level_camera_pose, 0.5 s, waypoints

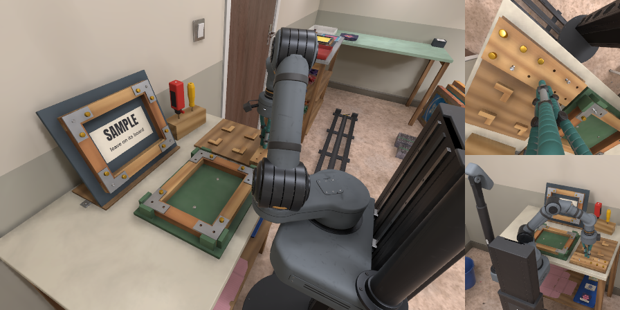R 162 544 772, 0 100 0, 79 0 -61, 8. Base. Camera 582, 4 62 79, 100 -7 0
R540636443500600500579500439008 B500500500

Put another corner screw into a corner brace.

R529624440500600500579500439006
